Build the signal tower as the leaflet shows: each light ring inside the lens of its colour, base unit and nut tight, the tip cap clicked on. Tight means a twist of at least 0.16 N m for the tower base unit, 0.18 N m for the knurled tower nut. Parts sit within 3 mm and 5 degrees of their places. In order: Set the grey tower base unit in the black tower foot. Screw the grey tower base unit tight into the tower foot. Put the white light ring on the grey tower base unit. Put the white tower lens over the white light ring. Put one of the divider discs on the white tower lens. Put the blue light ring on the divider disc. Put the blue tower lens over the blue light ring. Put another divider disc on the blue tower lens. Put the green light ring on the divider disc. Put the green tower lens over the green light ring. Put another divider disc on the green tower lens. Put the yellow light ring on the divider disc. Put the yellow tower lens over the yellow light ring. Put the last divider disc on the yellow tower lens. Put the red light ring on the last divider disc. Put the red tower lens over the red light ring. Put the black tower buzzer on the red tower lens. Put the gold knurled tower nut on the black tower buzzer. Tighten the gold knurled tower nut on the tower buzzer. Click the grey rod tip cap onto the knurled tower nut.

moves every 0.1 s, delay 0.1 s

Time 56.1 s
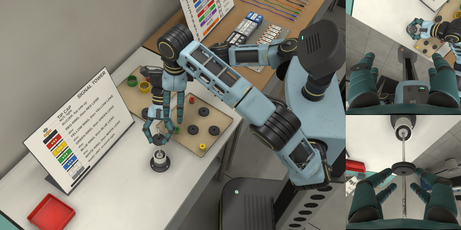C554 R488787425493577436599500489045t518470631i519531631m481523630r481477630e551761507 L502704409501600500508500600112t519566631i519434631m481434631r481566631e561676367

R501561500
R501548500
R502534500
R502518500
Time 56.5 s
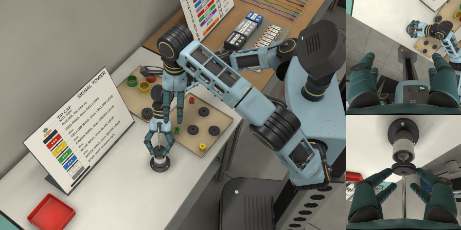C554 R488806425493577436599500489045t518470631i519531631m481523630r481477630e554768505 L502704409501600500508500600112t519566631i519434631m481434631r481566631e561676368

hold
R501502500
hold
hold
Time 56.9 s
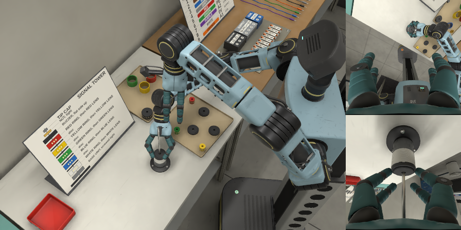C554 R488809425493577436599500489045t518470631i519531631m481523630r481477630e554769505 L503704409501600500508500600112t519566631i519434631m481434631r481566631e561676368

R501499500t500502500i500496500
Rt500501500i500500501
R501499501t500498500i500502500m500502500r500498500
R501499503t500496500i500504500m500505500r500495500
R502496511t500491500i500508499m500513500r500488500
R503494521t500493500i500506500m500512501r500488501
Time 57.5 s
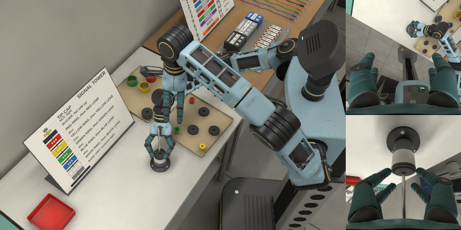C554 R488809426493577436599500489054t518466631i519535631m481528630r481472630e554769506 L502704409501600500508500600112t519566631i519434631m481434631r481566631e561676368

R505491533t500497500i500502500
R506491542499499500500r500495501
R508494552499498500500m500502500
R509499560500496500500r500498500
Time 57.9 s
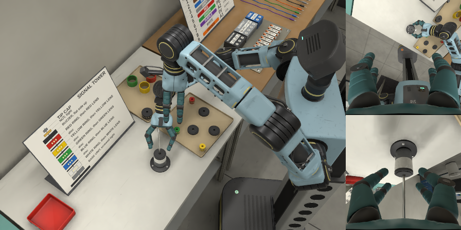C554 R489806438493576436599500489060t518462631i519538631m481536631r481464631e558768514 L503704409501600500508500600112t519566631i519434631m481434631r481566631e561676368

R510505567500494500500m500501500
R510509571500493500500
R510512573500493499500
R510512570500493499500
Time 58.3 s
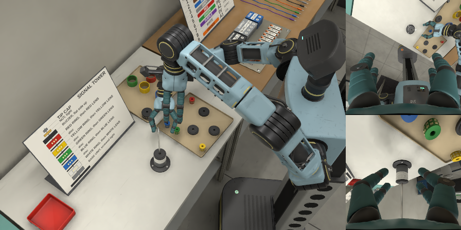C554 R492808460497576436600501495059t518462631i519538631m481537631r481462631e565767525 L503704409501600500508500600112t519566631i519434631m481434631r481566631e561676368

R509510559500494499500
R508507544500495500500
R505504526
R503502512501498500500
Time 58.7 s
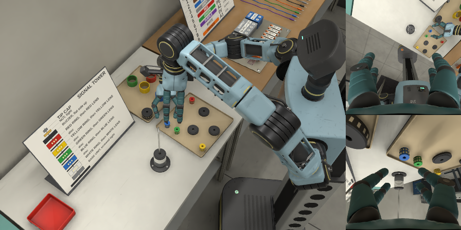C554 R495811476501576435600500501059t518462631i519538631m481537631r481462631e569766530 L503704409501600500508500600112t519566631i519434631m481434631r481566631e561676368

hold
hold
hold
hold
hold
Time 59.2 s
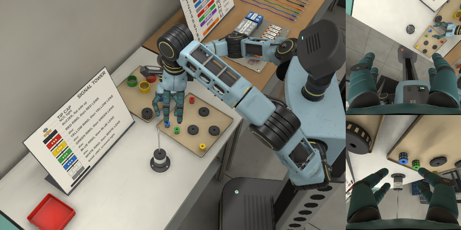C554 R495812477501577436600500502059t518462631i519538631m481537631r481462631e569765530 L503704409501600500508500600112t519566631i519434631m481434631r481566631e561676368

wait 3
R501506491t500512500i500488500m500489500r500512500
R501513483t500503500i500495500m500495500r500505500
R502521480t500503500
R502524482t500505500i500494500m500495500r500505500
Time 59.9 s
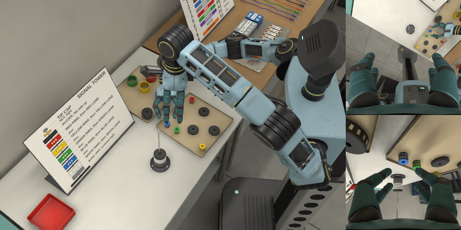C554 R495815474502577436600500502048t518468631i519532631m481531631r481468631e568767528 L503704409500600500508500600112t519566631i519434631m481434631r481566631e561676368

R502524488t500505500i500494500
R501521493t500505500m500495500
R501514496i500495499m500495499r500505499
Rt500505499i500492498m500492498r500508498
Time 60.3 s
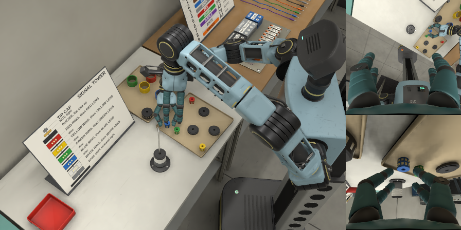C554 R495822471502577436600500502037t518473631i519526631m481526631r481473631e568770526 L502704409501600500508500600112t519566631i519434631m481434631r481566631e561676368

Rt500501500i500500499m500499500r500501500
Ri500502500
Rm500503501r500497501
Rt500499500
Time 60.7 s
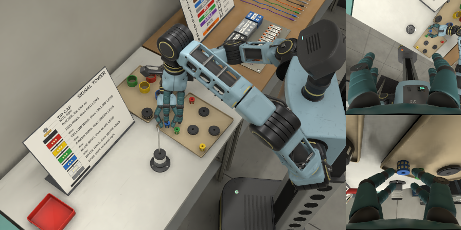C554 R495823471501577436600500502035t518475631i519525631m481525631r481475631e568770525 L503704409501600500508500600112t519566631i519434631m481434631r481566631e561676368

R501499500t500512500i500489500m500488500r500512500
Rt500512500m500488500r500512500
Rt500510500i500489500m500493500
Rt500502499i500496499m500496499r500504499
Rt500503498i500494497m500496498r500503498
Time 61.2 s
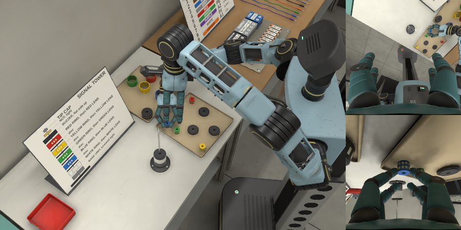C554 R495823471501577436600500502020t518483632i519519632m481515631r481485631e568770526 L503704409501600500508500600112t519566631i519434631m481434631r481566631e561676368

hold
Rt500507498i500490497m500494498r500505498
Ri500491498r500504499
R501492499
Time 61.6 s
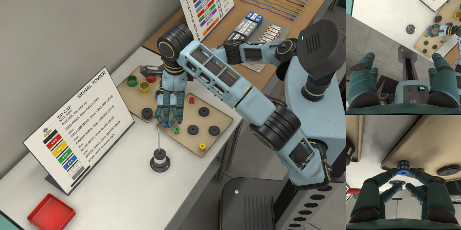C554 R495823471501577436600500502020t518483631i519519631m481511629r481489629e568770526 L502704409501600500508500600112t519566631i519434631m481434631r481566631e561676368

R501479499
R501462498500501500500
R500447494500502500500
R499436485500505500500
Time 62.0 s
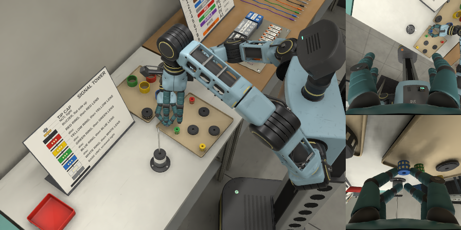C554 R495816471501577436600500501020t518483631i519519631m481509629r481491629e568767528 L502704409501600500508500600112t519566631i519434631m481434631r481566631e561676368

R497429473500509500500
R496426462500512500500
R495424456499514500500
R494424453499515500500
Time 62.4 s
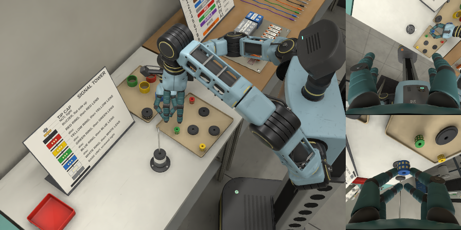C554 R493794462494577437600500491020t518483631i519519631m481508629r481491629e565761529 L503704409501600500508500600112t519566631i519434631m481434631r481566631e561676368

R494424452499515500500
R494425451499516500500e470476477
R494426451499516500500e468474471
R494436449499514500500
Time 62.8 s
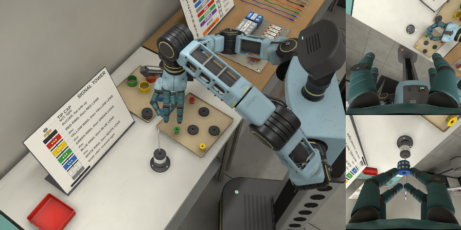C554 R491770447484577438597500474020t518483631i519519631m481508629r481491629e556753523 L502704409501600500508500600112t519566631i519434631m481434631r481566631e561676368

R494454448499510500500
R494473450
R495489455500503500500
R497498467
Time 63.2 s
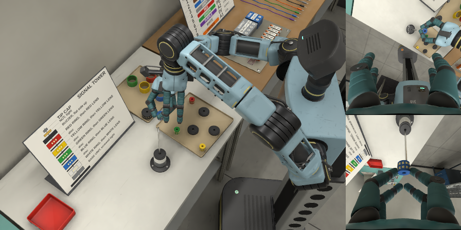C554 R488755431477577440593500464020t518484631i519519631m481508629r481491629e548747512 L503704409500600500508500600112t519566631i519434631m481434631r481566631e561676367

R499501480500501501500
R500501492
hold
hold
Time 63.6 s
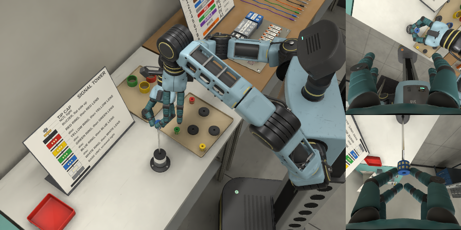C554 R487755425476577440593500463020t518484631i519519631m481508629r481491629e546747509 L502704409501600500508500600112t519566631i519434631m481434631r481566631e561676367

hold
hold
hold
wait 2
Rt500505499i500489497
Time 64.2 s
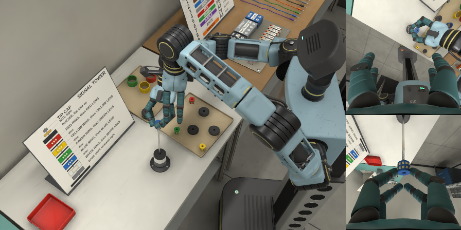C554 R487755425476577440593500463020t518484631i519519631m481508629r481491629e546747509 L502704409501600500508500600112t519566631i519434631m481434631r481566631e561676367

hold
hold
R501504501
R501508501
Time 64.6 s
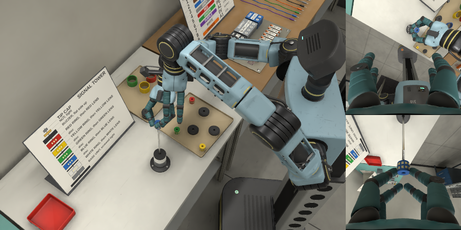C554 R487756425476577440593500463020t518483632i519518631m481508629r481491629e546747509 L502704409501600500508500600112t519566631i519434631m481434631r481566631e561676367

R501514501
R501519500
R501531500
R501544500
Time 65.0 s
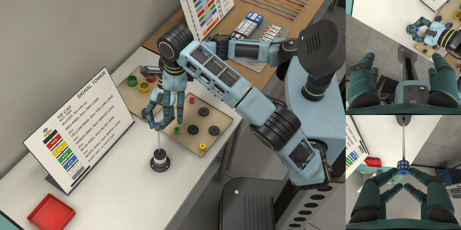C554 R487761425476577440593500463020t518483632i519518631m481508629r481491629e547750510 L503704409501600500508500600112t519566631i519434631m481434631r481566631e561676367

R501556500
R501562500
R501565500
R501566500
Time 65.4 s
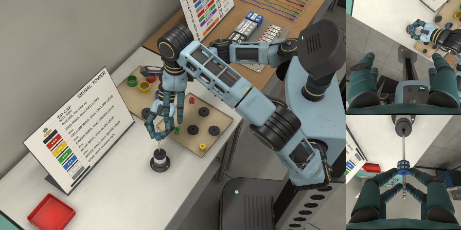C554 R487780425476577440593500463020t518483632i519518632m481508629r481491629e551758511 L503704409500600500508500600112t519566631i519434631m481434631r481566631e561676367

R501564500500500500500
R501558500
R501546500
R501531500
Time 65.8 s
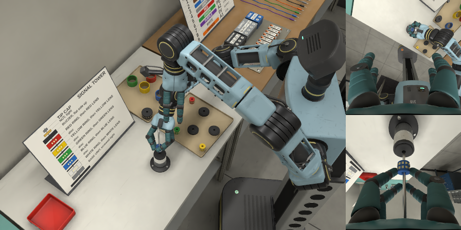C554 R487799425477577440593500464020t518483632i519519632m481508629r481491629e555766511 L503704409500600500508500600112t519566631i519434631m481434631r481566631e561676367

R502518500
hold
hold
hold
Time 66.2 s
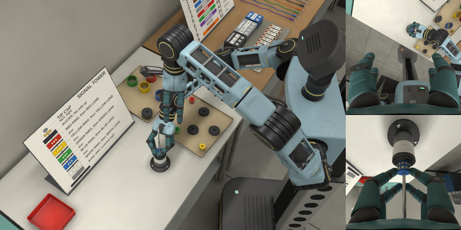C554 R487804425476577440593500463020t518483632i519518631m481508629r481491629e556767511 L503704409500600500508500600112t519566631i519434631m481434631r481566631e561676367

R501500500t500504498i500492497
R501499500t500501499i500498499
Rt500499500i500501500m500501500r500499500
R502499503t500497500i500504500m500504500r500496500
R505497512t500495500i500505500m500506500r500494500
R510496523t500485500i500516500m500520502r500481502
R514494537500502500500t500482499i500517499m500525502r500475502
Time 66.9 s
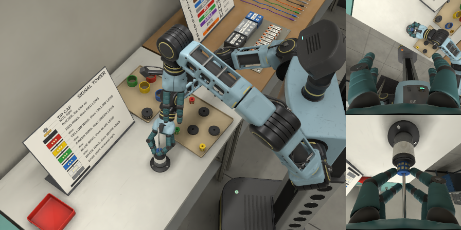C554 R488804427476577440593500463029t518478631i519523631m481513629r481487629e557767513 L502704409501600500508500600112t519566631i519434631m481434631r481566631e561676367

R515495547500505500500t500486500i500513500m500522502
R513498560500512500500r500487501
R509502569500521500500t500498500
R505507578500529499500i500501500r500497500
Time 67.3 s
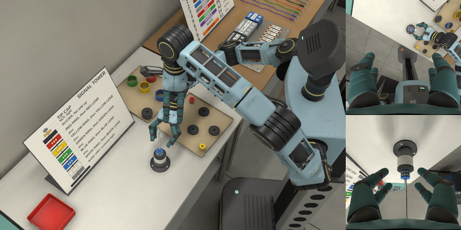C554 R492802442471576442590501456059t518462631i519537631m481536631r481465631e566766527 L503704409501600500508500600112t519566631i519434631m481434631r481566631e561676367

R502510583500535499500r500498500
R500511585500538500500m500501500
R500512586500540500500
R500511586500540500500
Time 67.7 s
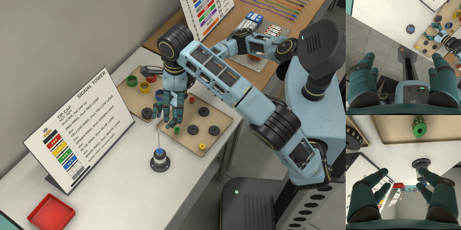C554 R492806469452577457567500426060t518462631i519538631m481537631r481462631e581763540 L503704409501600500508500600112t519566631i519434631m481434631r481566631e561676367

R499511586500540500500
R499511584501539500500
R500511580501538500500
R500509568501532500500
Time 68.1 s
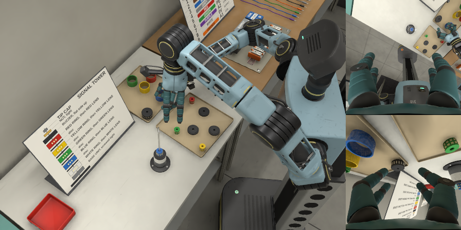C554 R491809497439577480530499405060t518462631i519538631m481538631r481462631e592759546 L503704409501600500508500600112t519566631i519434631m481434631r481566631e561676368

R500506552501525500500
R500504532501516500500
hold
R501500505
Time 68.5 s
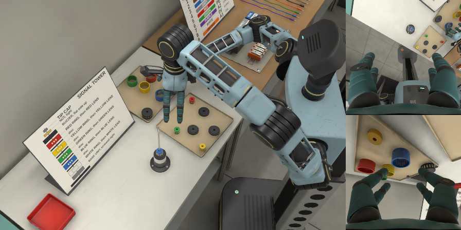C554 R491812514436577498503500400060t518462631i519538631m481538631r481462631e595757547 L503704409501600500508500600112t519566631i519434631m481434631r481566631e561676368

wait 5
R501499498
hold
hold
R493504497e492503497
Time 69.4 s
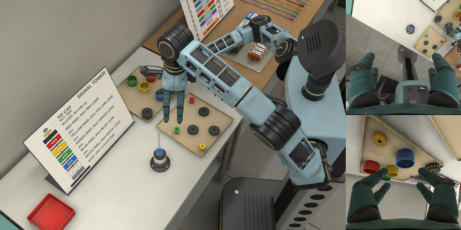C554 R491812515436577499502500400060t518462631i519538631m481538631r481462631e595757547 L503704409501600500508500600112t519566631i519434631m481434631r481566631e561676368

R486511495e486511492
R482518495
R485522495
R491522497
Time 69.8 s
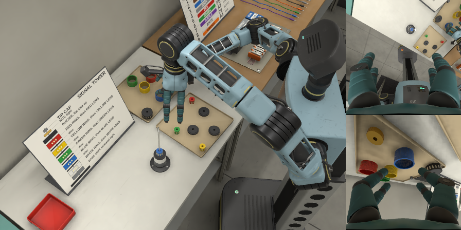C554 R486816514436577499502500400060t518462631i519538631m481538631r481462631e591761544 L502704409500600500508500600112t519566631i519434631m481434631r481566631e561676368

R496520498
R499513499
hold
R501502499
